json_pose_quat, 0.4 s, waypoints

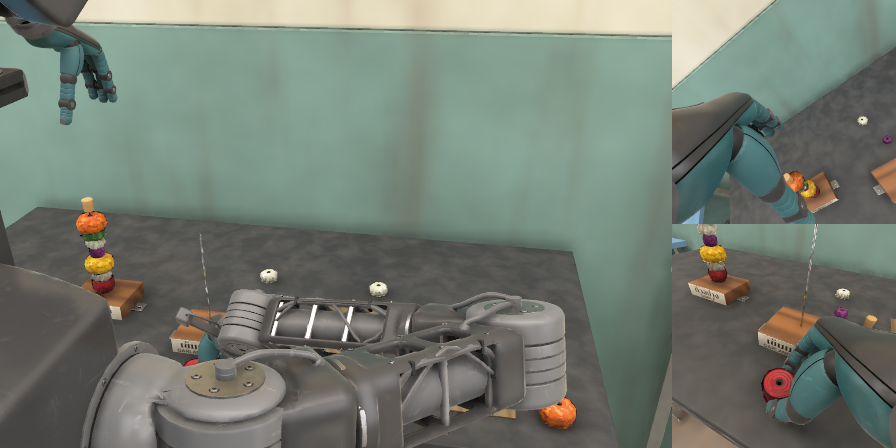R 454 -19 20, -9 49 -87, 98 18 0, 18, tips 15 23 124, 16 68 125, 6 44 73, -10 40 64. L 545 148 414, 0 0 -100, -100 0 0, 96, tips 15 12 123, 21 -106 124, 4 -106 125, -13 -107 122. Base. Camera -303 -411 681, 88 19 -44, 21 -98 -1
{"right": {"position": [0.454, -0.019, 0.020], "rotation": [0.196, -0.619, -0.742, -0.166], "gripper": 0.018, "thumb": [0.015, 0.023, 0.124], "index": [0.016, 0.068, 0.125], "middle": [0.006, 0.044, 0.073], "ring": [-0.010, 0.040, 0.064]}, "left": {"position": [0.545, 0.148, 0.414], "rotation": [0.000, 0.707, -0.707, 0.000], "gripper": 0.096, "thumb": [0.015, 0.012, 0.123], "index": [0.021, -0.106, 0.124], "middle": [0.004, -0.106, 0.125], "ring": [-0.013, -0.107, 0.122]}, "base": [0.000, 0.000, 0.000]}

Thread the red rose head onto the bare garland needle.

{"right": {"position": [0.465, -0.030, 0.067], "gripper": 0.003, "thumb": [0.015, 0.031, 0.123], "index": [0.016, 0.061, 0.124], "middle": [0.006, 0.044, 0.069], "ring": [-0.010, 0.040, 0.060]}}
